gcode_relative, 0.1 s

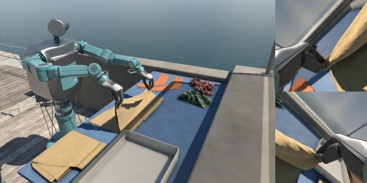R 744 -313 204, 17 -3 -98, 97 -15 17, 0, tips 17 36 124, 22 51 126, 6 48 124. L 783 105 103, 17 -3 -98, -97 15 -18, 0, tips 15 -35 124, 21 -49 125, 6 -49 125. Base. Camera 1195 -1152 752, -33 83 -46, 93 36 -3

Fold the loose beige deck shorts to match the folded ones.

G4 P0
